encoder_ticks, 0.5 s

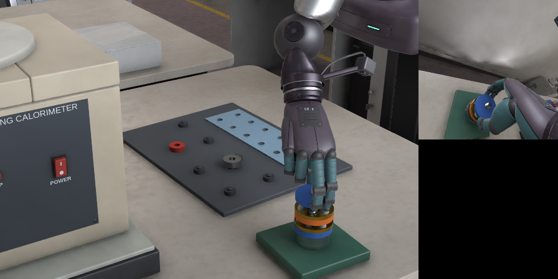R joints -49 55 -21 93 -83 -32 69, 493 373 109, 0 1 -100, 41 91 0, 51, tips 15 14 124, 24 79 125, 6 79 125, -10 43 56, -22 42 51. Torso joints 727. Base. Camera 1063 1104 631, -42 -80 -43, -88 47 -1
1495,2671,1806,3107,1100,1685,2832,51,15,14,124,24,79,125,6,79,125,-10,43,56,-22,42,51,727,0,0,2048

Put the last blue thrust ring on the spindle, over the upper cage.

1498,2681,1811,3105,1114,1688,2817,66,15,5,124,24,88,125,6,88,125,-10,41,60,-21,40,53,727,0,0,2048
